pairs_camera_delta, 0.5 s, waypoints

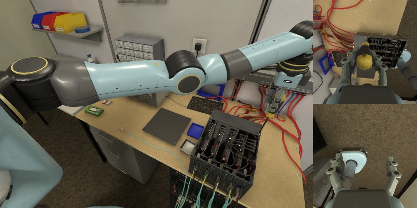R -81 708 130, 1 74 67, -51 58 -63, 104. L 405 4 527, 12 74 66, -50 62 -60, 31. Camera 1419, -6 -76 -65

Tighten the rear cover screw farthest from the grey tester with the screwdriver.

R: position x=+0 y=+0 z=+0 | L: position x=-1 y=+7 z=-8 rotation rx=-6.0 ry=-40.6 rz=-36.3 grip=-31
